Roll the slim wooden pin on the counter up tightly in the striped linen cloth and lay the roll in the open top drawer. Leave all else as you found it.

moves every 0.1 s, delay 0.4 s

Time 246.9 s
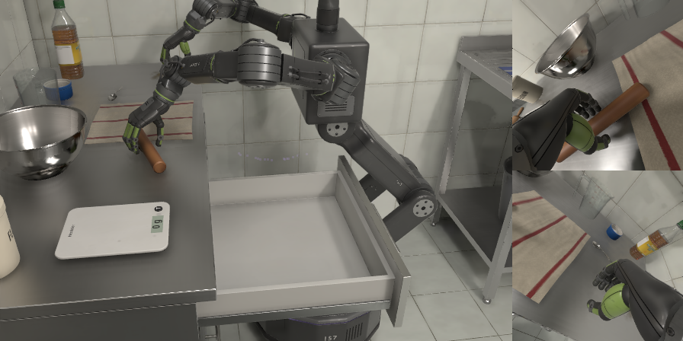C531 R432641659500600500401500488027t515526624i521568625m504569626r488569622l472571609e484610732 L425658556500600500593500536047t515484624i521422625m504422625r487422622l472420609e502589512

Lt500497499i499500500m500497500r500501499l501501500
Lt501487497i499504499m500500499
Lt502478493i499510497m500504498
Li500511497r500503499
Lt502479493i500515496m500508498r500504499l500504500
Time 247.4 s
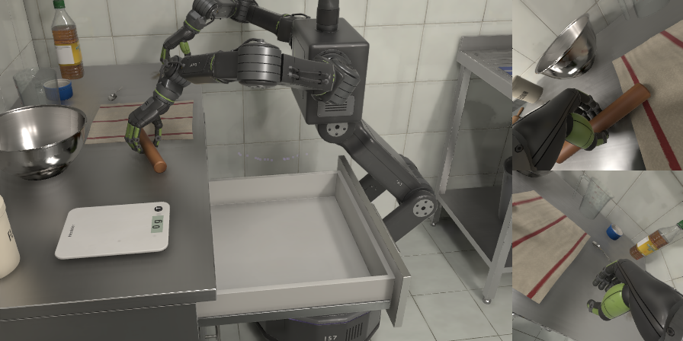C531 R432641659500600500401500488027t515526624i521568625m504569626r488569622l472571609e484610732 L425658556500600500593500536031t515477625i521430625m504431625r487432622l472429609e502589512

L501494502t501480494i500516496
L501484505
L499479516500502501500
L498480531500506500500
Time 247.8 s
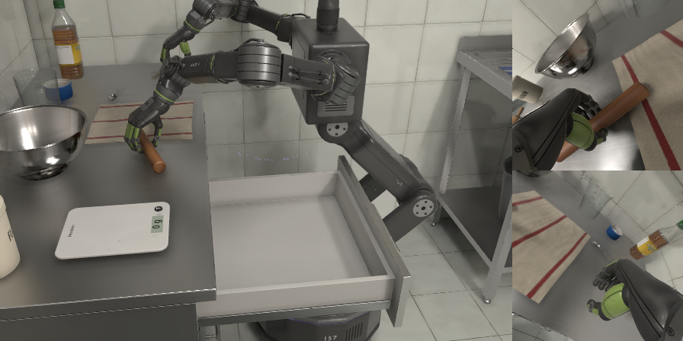C531 R432641659500600500401500488027t515526624i521568625m504569626r488569622l472571609e484610732 L425658556500600500593500536028t516472623i521429625m504429625r487431621l473429610e502589512

L497486540500508500500e485495519
L497494543500509500500e478519513
L499499532500507500500e480531504
L500499513e490519501
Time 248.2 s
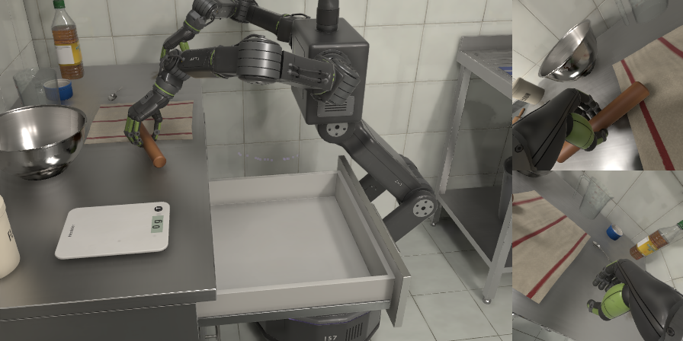C531 R432641659500600500401500488027t515526624i521568625m504569626r488569622l472571609e484610732 L425653559500600500594500535028t516473624i521430625m504430625r487432621l473433610e501586514

hold
hold
hold
hold
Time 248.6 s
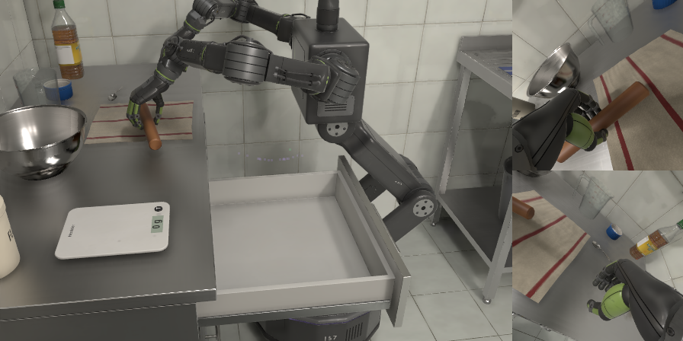C531 R432641660500600500401500488027t515526624i521568625m504569626r488569622l472571609e484610732 L423650576500600500597500523028t516473624i521430625m504431625r487432621l473433610e493591519

hold
L501500499
hold
L501499499
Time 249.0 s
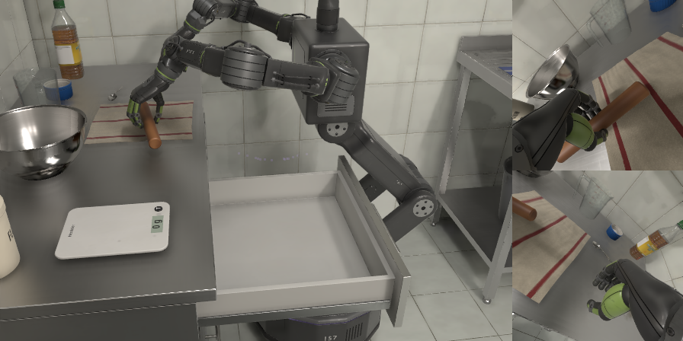C531 R432641659500600500401500488027t515526624i521568625m504569626r488569622l472571609e484610732 L423650576500600500597500523028t516473624i521430625m504431625r487432621l473433610e493592519

hold
hold
L502498498
L505495491500501500500e507495494
L509491482500502500500e516487488
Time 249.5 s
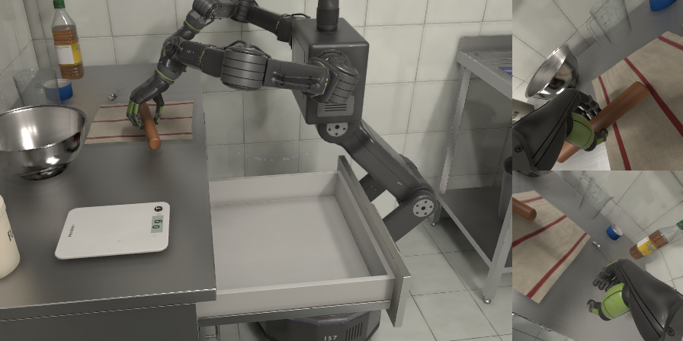C531 R432641659500600500401500488027t515526624i521568625m504569626r488569622l472571609e484610732 L423650576500600500597500523028t516473624i521430625m504431625r487432621l473433610e493593519

L514487471500503500500t500478493m500506498e526482482
L518485463500504500500e533487475
L520484458500504500500e538491473
L520483456500504500500e540498472
L520482456500504500500
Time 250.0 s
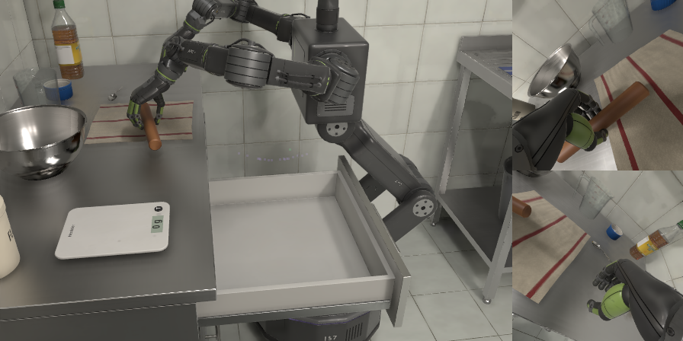C531 R432641659500600500401500488027t515526624i521568625m504569626r488569622l472571609e484610732 L425648572500600500598500522028t516473624i521430625m504431625r487432621l473433610e497590516

L520482456500504499500
L521483457500504499500
L521483457500504500500
L521483457500504500500
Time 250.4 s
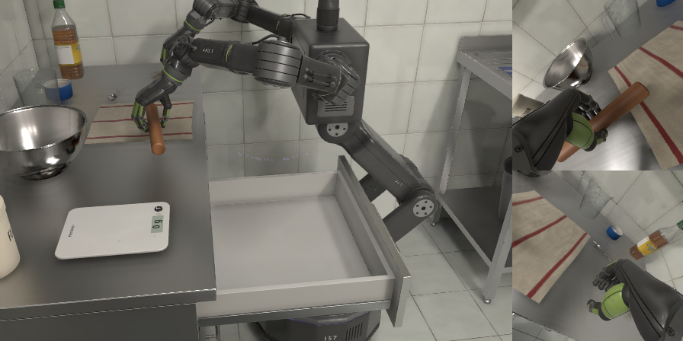C531 R432641659500600500401500488027t515526624i521568625m504569626r488569622l472571609e484611732 L434641552499600500599501515028t515473624i521430625m504431625r487432621l473433610e518587502

L520483457500504499500
L519484459499504499500
L517485463499504500500
L513488473
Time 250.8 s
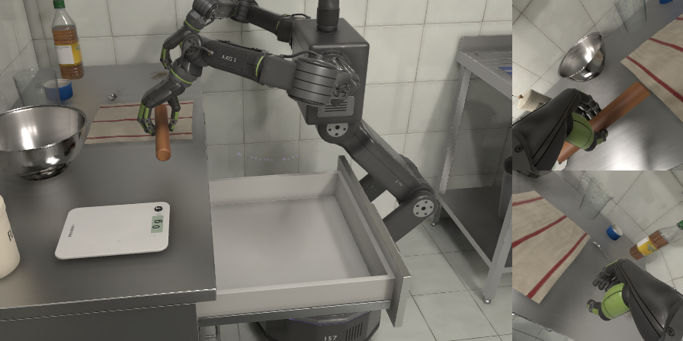C531 R432641659500600500401500488027t515526624i521568625m504569626r488569622l472571609e484611732 L442635535499600501600501510028t515473624i521430625m504431625r487432621l473433610e531592494

L509491483500502499500
L505495492
L502497498499500500500
hold
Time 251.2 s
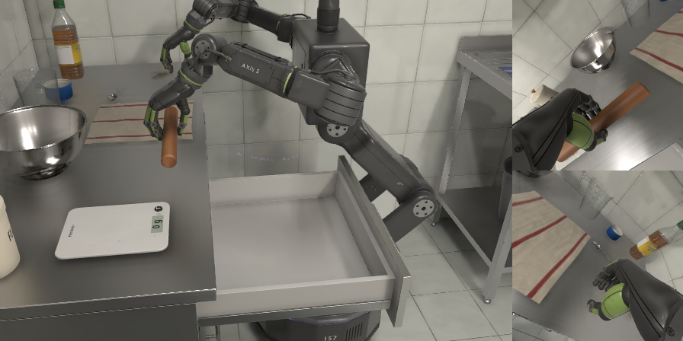C531 R432641659500600500401500488027t515526624i521568625m504569626r488569622l472571609e484611732 L450628516499600500600501503028t515473624i521430625m504431625r487432621l473433610e543600489

L501498502
hold
hold
L501498502
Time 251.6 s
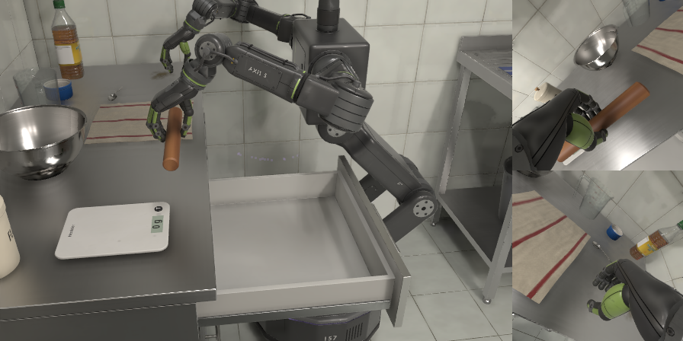C531 R432641659500600500401500488027t515526624i521568625m504569626r488569622l472571609e484611732 L452626511500600500600500502028t515473624i521430625m504431625r487432621l473433610e545602489

L501497502
L501497502
hold
hold
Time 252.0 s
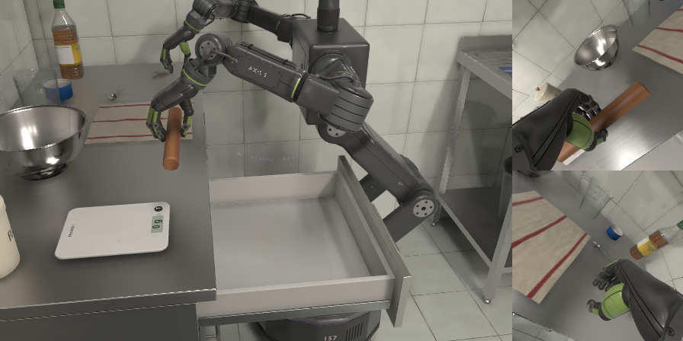C531 R432641659500600500401500488027t515526624i521568625m504569626r488569622l472571609e484611732 L452626511500600500600500502028t515473624i521430625m504431625r487432621l473433610e545602489

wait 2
L502498499
L503497497500499500500
L504496495
L506496492499498501500
L508496489498497501500
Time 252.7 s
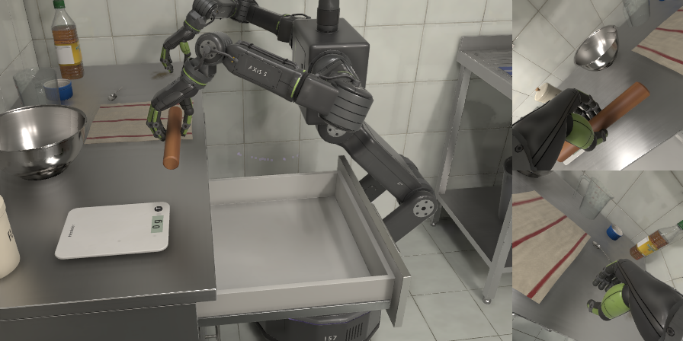C531 R432641659500600500401500488027t515526624i521568625m504569626r488569622l472571609e484611732 L452626512500600500600500502028t515473624i521430625m504431625r487432621l473433610e545602489

L509496488498497500500e508502499
L510496487499497500500t500479494i500514497m501506498r501503499e509502499
L511495485499497500500e511502499
L512497484499497500500e511504499
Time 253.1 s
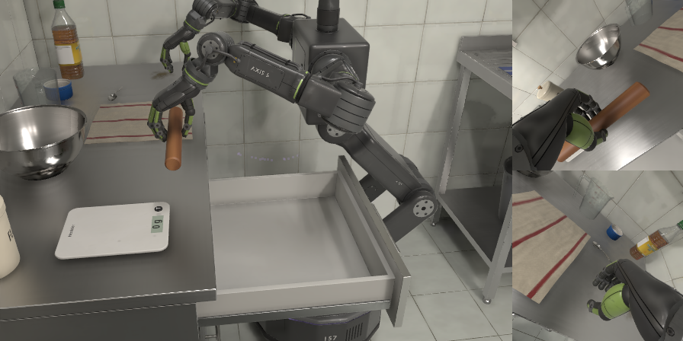C531 R432641659500600500401500488027t515526624i521568625m504569626r488569622l472571609e484611732 L454625508499600499600501505028t515473624i521430625m504431625r487432621l473433610e548604488

L512497485500497500500e509506499
L512498486500497500500e509507499
L512499487500497500500e510508499
L511500488e508510499
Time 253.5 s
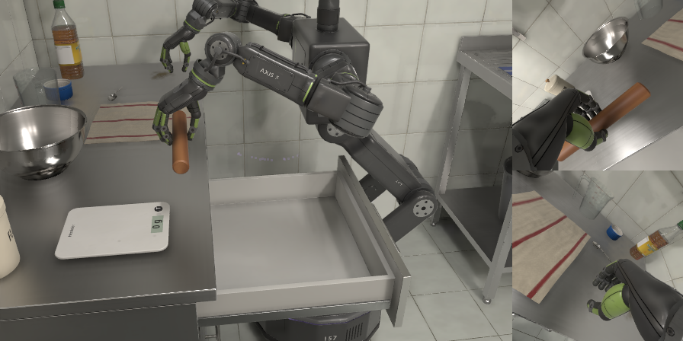C531 R432641659500600500401500488027t515526624i521568625m504569626r488569622l472571609e484610732 L458624503499600498600501509028t515474624i521431625m504431625r488432621l473433610e551604488

L510501490501499500500e505511499
L509502492e503512499
L506502494501500500500e501514499
L505503497t502477493i499512496e500513498
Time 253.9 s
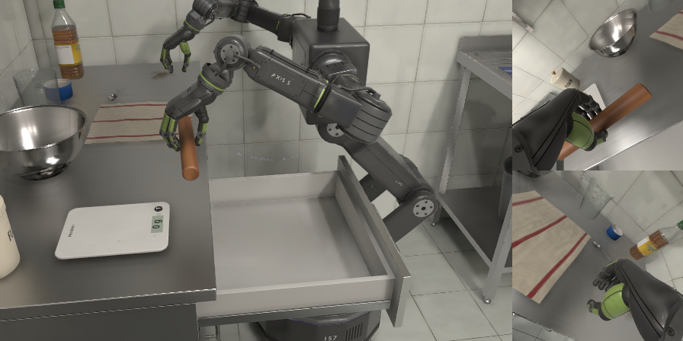C531 R432641659500600500401500488027t515526624i521568625m504569626r488569622l472571609e484610732 L463624496499600498599501513028t514474624i521431625m505431625r488432621l473433610e555608488

L503503499501501499500
Re501500500 L501502501501502500500e496510500
Re501500500 L500501503501502500500e494512500
L498500505500503500500e491513499
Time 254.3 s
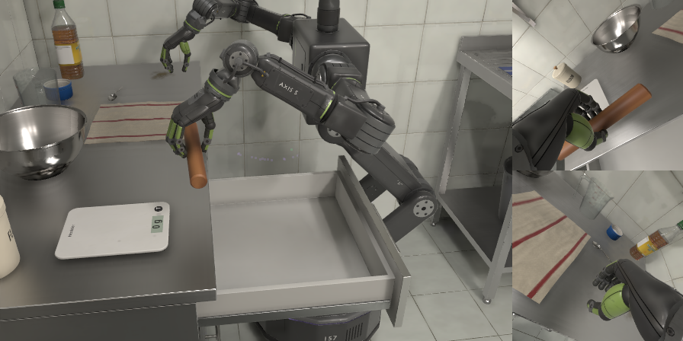C531 R432641659500600500401500488027t515526624i521568625m504569626r488569622l472571609e484610732 L466626491499600500599501514028t514474624i521431625m505431625r488432621l473433610e557614487

L497500506500504500500e490509499
L497499506500504500500e492504499
L497498506500503500500e493505500
L497497507499503500500e491505500
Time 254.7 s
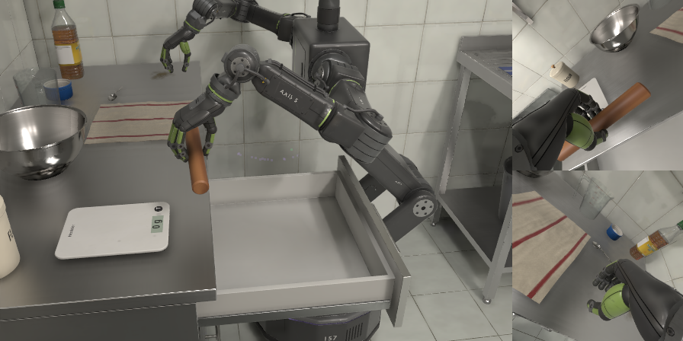C531 R432641659500600500401500488027t515526624i521568625m504569626r488569622l472571609e484610732 L467628491499600502599501513028t515474624i521430625m505431625r488432621l473433610e555619487

L497497507499503500500e492502500
L497496506499503500500e493502500
L498496505e494501500
L498497504499501500500e496500500
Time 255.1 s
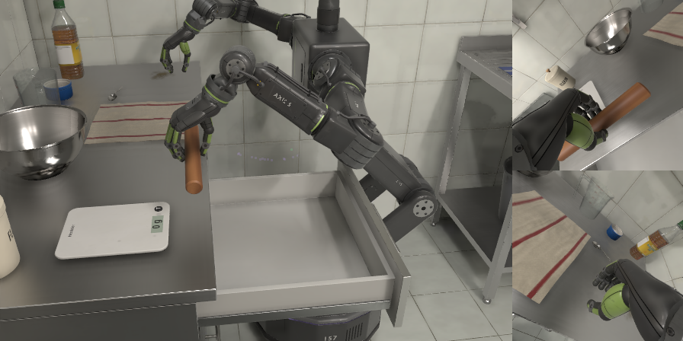C531 R432641659500600500401500488027t515526624i521568625m504569626r488569622l472571609e484610732 L465628493500600502600500507028t515474624i521430625m505431625r488432621l473433610e551622487

L499497503499501500500
L500497503
L501498502
hold
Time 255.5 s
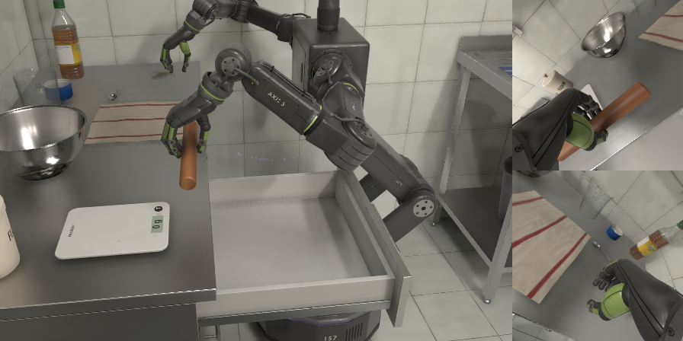C531 R432641659500600500401500488027t515526624i521568625m504569626r488569622l472571609e484610732 L463628495500600501600500503028t515474624i521430625m505431625r488432621l473433610e548623487

hold
L498500510
L494502521
L490504533
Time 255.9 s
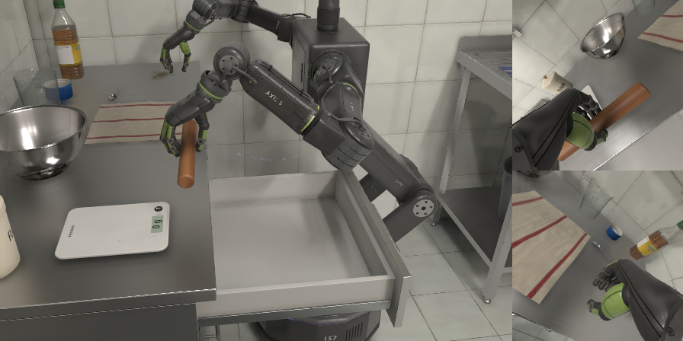C531 R432641659500600500401500488027t515526624i521568625m504569626r488569622l472571609e484610732 L463627495500600500600500502028t515474624i521430625m505431625r488432621l473433610e547623487

L487505541
L485507546
L484507548
L484507548500501501500
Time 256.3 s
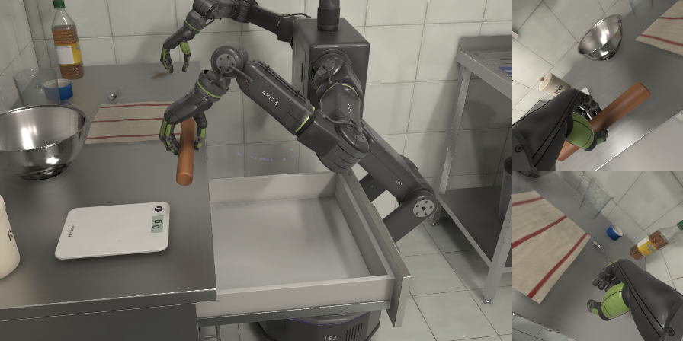C531 R432641659500600501401500488027t515526624i521568625m504569626r488569622l472571609e484610732 L461629501500600500600500502028t515474624i521430625m505431625r488432621l473433610e545624487

L485507548
L485507548t503478493i500513497r500502500
L485507548
L484507548e466501519
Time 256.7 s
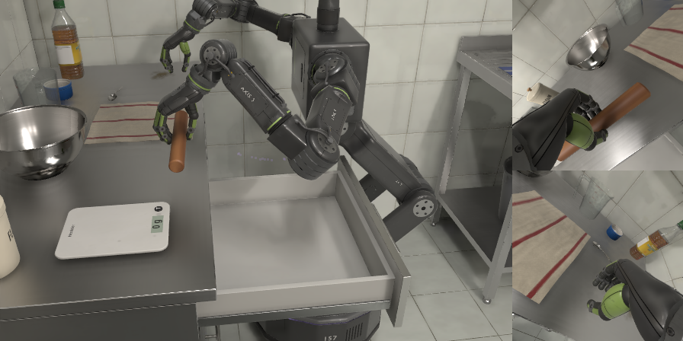C531 R432641659500600501401500488027t515526624i521568625m504569626r488569622l472571609e484610732 L453633521500600500600500502028t515474624i521430625m505431625r488432621l473433610e531630491

L484507548e469497519
L485507547e468499523
L485508547e468502527
L484508547t501478493r500503499
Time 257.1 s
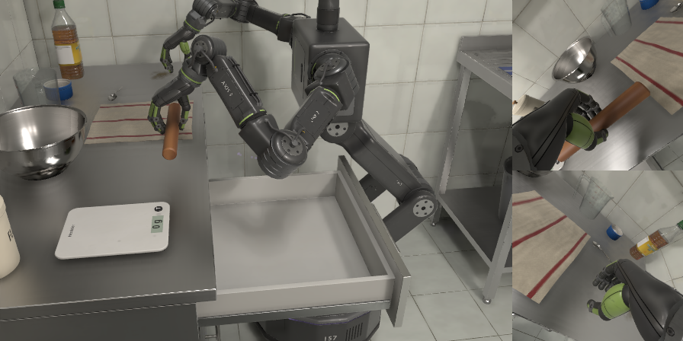C531 R432641659500600500401500488027t515526624i521568625m504569626r488569622l472571609e484610732 L446637542500600500600500502028t516474624i521430625m505431625r488432621l473433610e514635498

L484507547
L485508547
L485508547
L485508547
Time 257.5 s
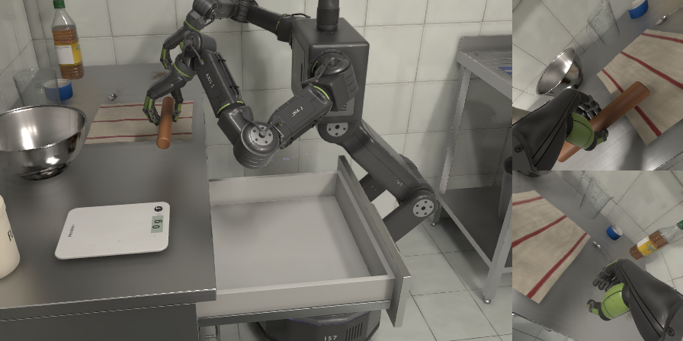C531 R432641659500600500401500488027t515526624i521568625m504569626r488569622l472571609e484610732 L438641563500600500600500501028t516474624i521430625m505431625r488432621l473433610e500634508

L485508546
L486509544500501501500
L487510541
L491514531
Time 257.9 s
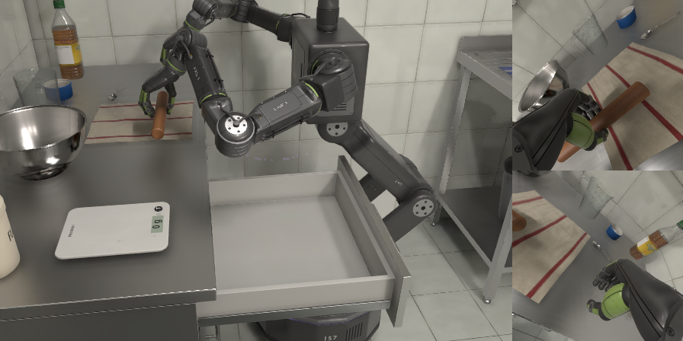C531 R432641659500600500401500488027t515526624i521568625m504569626r488569622l472571609e484610732 L430645584501600500600499502028t516474624i521430625m505431625r488432621l473433610e487635524

L494517520
L497517510
L499513505
L501506501e500501500
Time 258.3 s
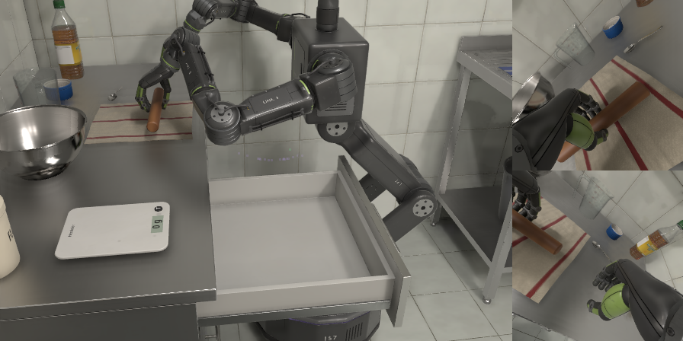C531 R432641660500600500401500488027t515526624i521568625m504569626r488569622l472571609e484610732 L423650603500600500600500501028t516474624i521430625m505431625r488432621l473433610e479636540

hold
L501499499
hold
hold
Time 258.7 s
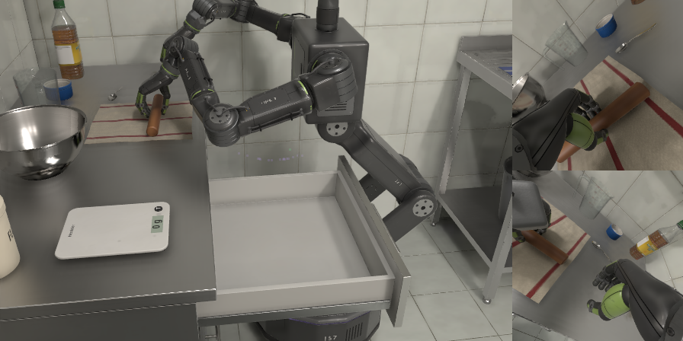C531 R432641659500600500401500488027t515526624i521568625m504569626r488569622l472571609e484610732 L421657607500600500600500501028t516474624i521430625m505431625r488432621l473433610e478639545

hold
L501499498
L501499497
hold
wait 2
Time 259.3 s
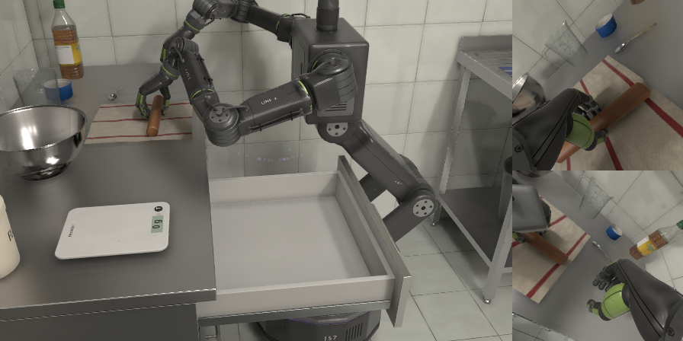C531 R432641660500600500401500488027t515526624i521568625m504569626r488569622l472571609e484610732 L421657607500600500600500501028t516474624i521430625m505431625r488432621l473433610e478639544

R502500499 Lt500488497i499508498m500503499r500501500
R502501499 Lt500499500i500501500m500501500r500501500
R503504499 L502498499t500502500i500498500m500498500r500498500l500498500
R504506499500501500500 L502496499t500503500i500496500m500496500r500496500l500495500
R504508500 L501488499t500506500i500494500m500493500r500493500l500489500
R505509499 L502479498t499506500i500495500m500496500r500494500
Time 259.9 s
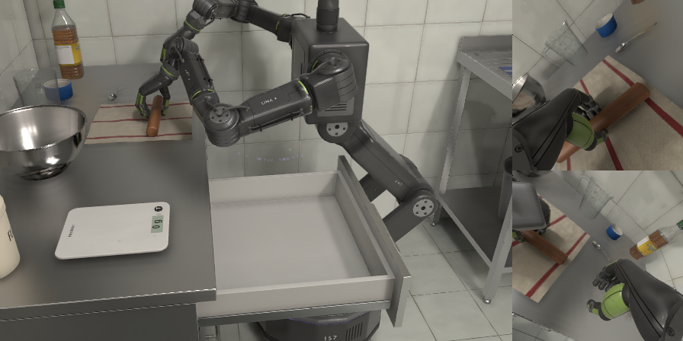C531 R432641660500600500401500488027t515526624i521568625m504569626r488569622l472571609e484610732 L421657607500600500600500501028t516474624i521430625m505431625r488432621l473433610e478639544

R506510491 L508475490500499500500i500499500r500496500
R507511481500501500500 L516477480500498500500
R508511470 L524486469501497501500i500501500e509492470
R508511462 L529495462500497500500r500499501e516486454
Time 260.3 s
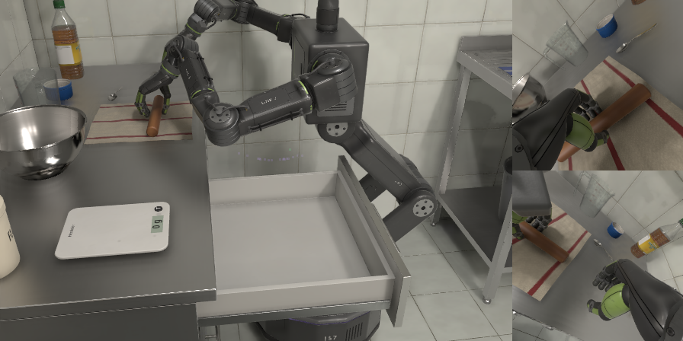C531 R433644660500600500401500489027t515526624i521568625m504569626r488569622l472571609e485612733 L422655607500600500600500501036t516478624i521426625m505426625r488428621l473427610e478638544

R508511459 L532499459500497500500e521478450
R508510462 L532501460500497500500e525484453
R508508468500501500500 L528509466500498499500e525498463
R506506475 L522516474500499499500
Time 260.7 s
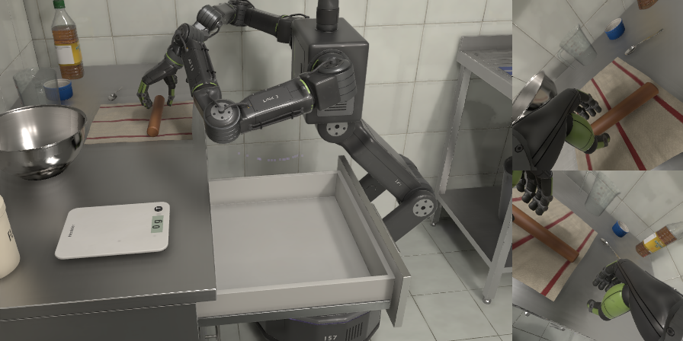C531 R436650652500600500401500490027t515526624i521568625m504569626r488569622l472571609e480613728 L428646599499600500600501504042t515482624i521424625m505425625r488424621l473422610e479634537

R504505486 L513520485500499499500
R502503496 L504518495
R501501500499500500500 L501510501
L501502501
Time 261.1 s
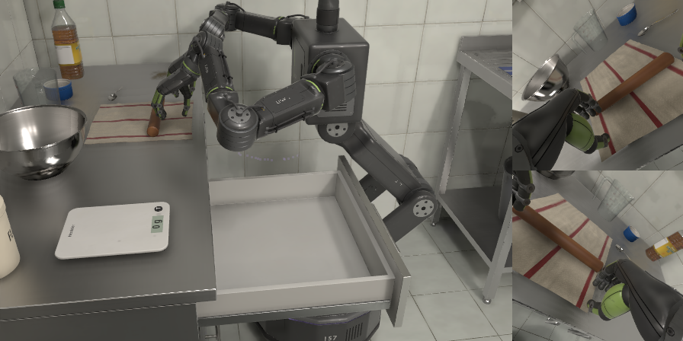C531 R439654636500600500400500491027t515526624i521568625m504569626r488569622l472571609e470614715 L441648582499600500600501508043t515482624i521424625m505425625r488424622l473422610e490628517

hold
L501499500
hold
hold
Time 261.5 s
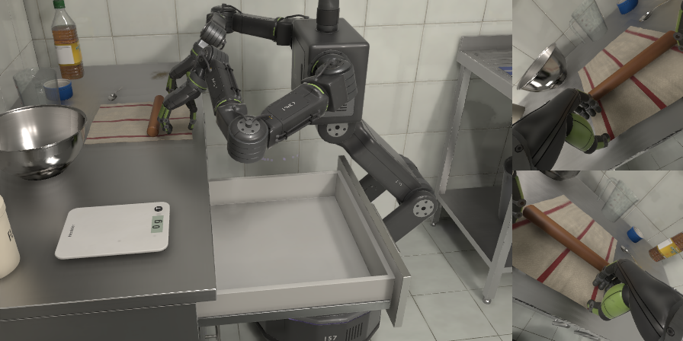C531 R440656632500600500400500491027t515526624i521568625m504569626r488569622l472571609e468615711 L444656578500600500600500509043t515482624i521424625m505425625r488424622l473422610e495633513

L501499501
L500499502
hold
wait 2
R501501500 L503500500t500495500i500505500m499504500r500506500l500503500
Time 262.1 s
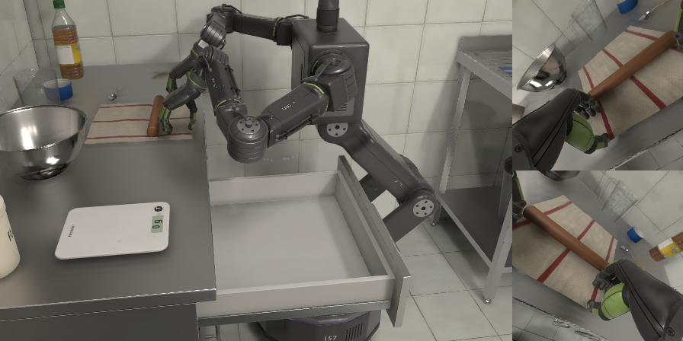C531 R440656632500600500400500491027t515526624i521568625m504569626r488569622l472571609e468615711 L444656579500600500600500509043t515482624i521424625m505425625r488424622l473422610e495633513

R502506501 L505504500
R502509501 L505505500i500505500m500504500r500506500l500503500
R502508500 L503504500t500496500i500504500m500504500l500503500
R502506500 L501502500t500499500i500501500m500500501l500505500
R501505500 L501501501t500490498i500505499m500502500
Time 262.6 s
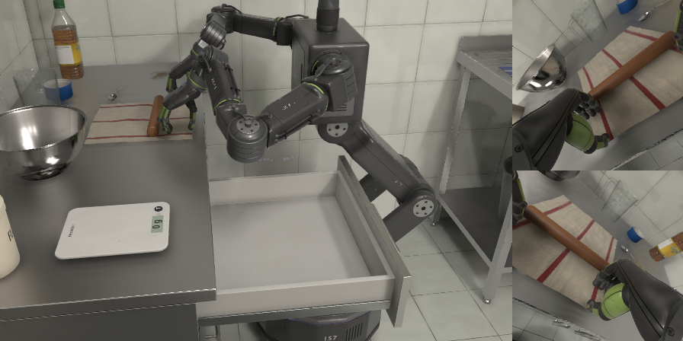C531 R440656632500600500400500491027t515526624i521568625m504569626r488569622l472571609e468615711 L444656579500600500600500509041t515481624i521425625m504425625r488425622l473422610e494633513

R501505500 L501501501t500497500i500502500m500501500
L500502500t501489498i500506499m500504499
R501504500t500499500 L500503500t500500501i499500500m500501500
R502503500 L500503500t500504501i500497501
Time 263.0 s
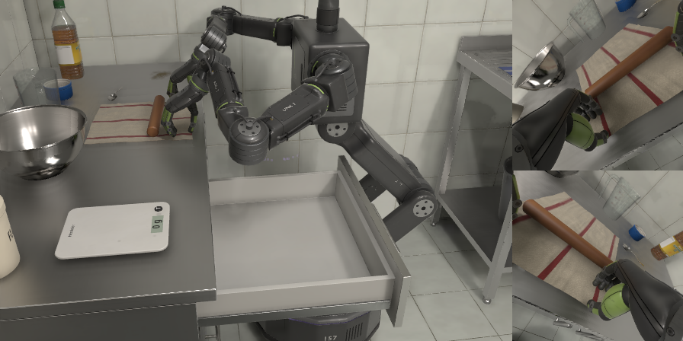C531 R440659632500600500400500491027t515526624i521568625m504568625r488569622l472571609e468617712 L445658579500600500600500509031t515476624i521431625m504430625r488431622l473428610e495634512

Li500496501
Lt499506501
Lt499505500
Rt501499500 L501501500t499505500i500497500
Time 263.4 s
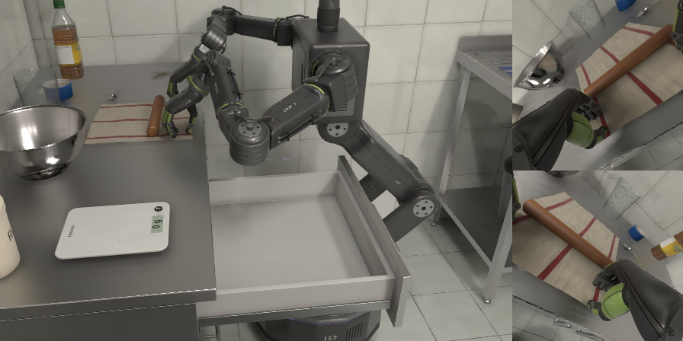C531 R440659632500600500400500491028t515525624i521568625m504568625r488569622l472571609e468617711 L445659579500600500600500509019t516468623i521436625m504432625r488431622l473429610e495635512

hold
Lt499504501
Rt501499501 L501502500t499504501i500497501
Rt501502500m500499500r500494500l500494500 Lt500500501i500499500r500506500l500505500
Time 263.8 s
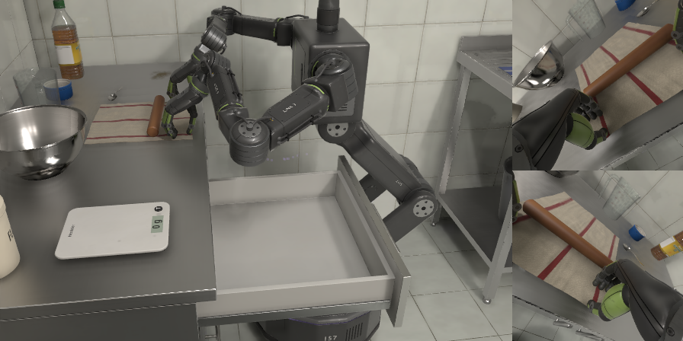C531 R440659632500600500400500491028t515525624i521568625m504568625r488569622l472571609e468617711 L445660579500600500600500509025t515473624i521433625m504432625r488431622l473429610e496635512

Rt501506499i500497500m500498500 Lt500495499i500503500m500502500
R501503500t501508498i500496499 L501503500t501492498i500504499
Rt500505499i500497500m500498500r500498500 Lt500494499r500502500l500502500
Rt500501500i500499500l500499500 Lt500499500i500501500r500502500l500502500
Rt500498501r500499500l500498500 Lt500502501
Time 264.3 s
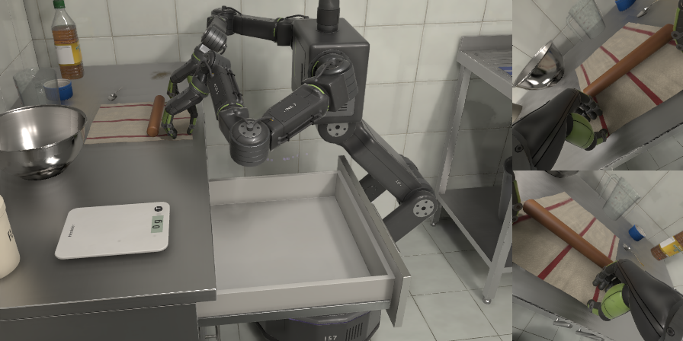C531 R440659632500600500400500491027t515526624i521568625m504568625r488566622l472568609e468617711 L445660579500600500600500509026t515473624i521432625m504432625r488434622l472432610e496635512

Rr500498500 Lt500503501l500502500
Rt500498501 Lt500503501r500501500
Rt500497501l500499500 Lt500503501
Ri500501501r500499500 Lt500504501
Rt500501500i500499500m500499500 Lt500499500i500502500m500502500
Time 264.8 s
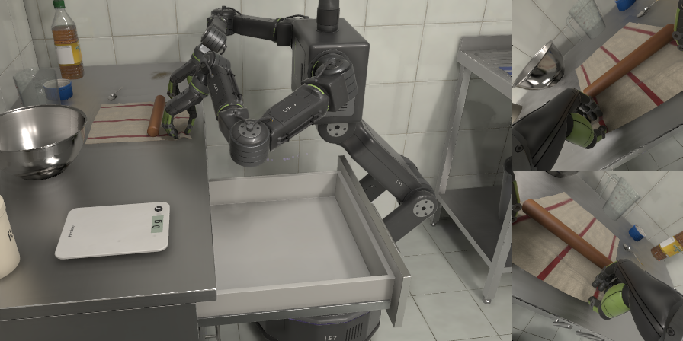C531 R440660632499600500400499491019t516531623i521565625m504565625r488563622l472564609e468617711 L445660579499600500600501509018t516468623i521435625m504434625r488438622l472436610e496635512

Rt500506499i500496499m500497500 Lt500495499i500504500m500503500
R501498500t500508498i500495499r500499500l500499500 L501497500t500493498i500505499r500501500l500501500
R499489500m500497500 L499488500t500493498i500505499m500503499r500502500
R494480500500500499500t500505499i500497500m500497500r500498500l500498500 L494480500500500499500t500495499i500504499m500503499l500502500
R489477500500500497500i500497500 L489478500500500497500r500502500
R485481499500500495500t499496503i500499501m500497501r500495500l501496500 L484481499500500494500t499505503i500500502m500502501r500505500l500506500
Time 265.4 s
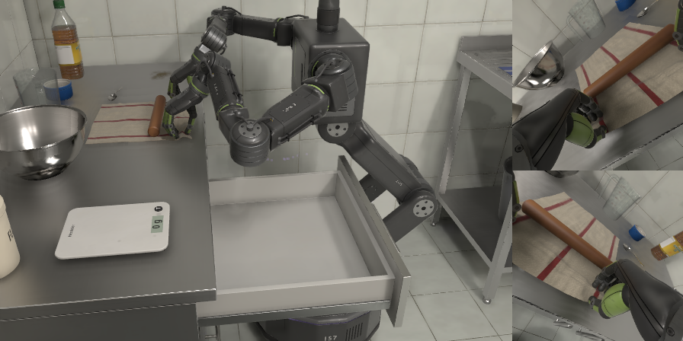C531 R440660632500600500400500491014t516534623i521563624m504564624r488561622l472563609e468617711 L445660579500600500600500509014t516466623i521437625m504436625r488439622l472437610e496635512

R489490499501500496500t499496503i500498501m500496501r500495500l501495500 L488490500t499504503m500502502r500506500l500506500
Rt499498502i500498501m500496500r500494500l500495500 Lt500502502i500501501m500503501r500506500l500506500
R501499500500500500500t500504500i500496500m500495499r500495500l500495500 Lt500497501i500505500m500505500r500505499l500504500
Rt500505500i500495500m500495500 Lt500496500i500506500m500505500
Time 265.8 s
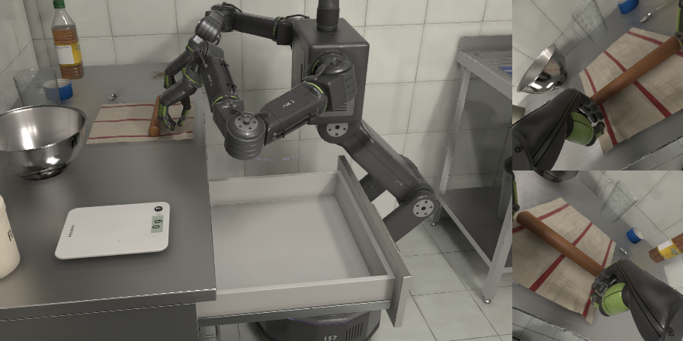C531 R436651632505600500401505491005t516539622i521559625m504560625r488558622l472560609e468612710 L440651578505600501600495509005t515461622i521441624m504440624r488442622l472440610e492630515

Rt500505500i500495500m500495500 Lt500495500i500506500m500505500
R500499500m500498500 Lt500495500i500505500m500505500
Rt501505498i500497499m500499499 Lt500496499i500503499m500501499
Rt501510497i500494498m500498499 Lt501491497i500506498m500502499
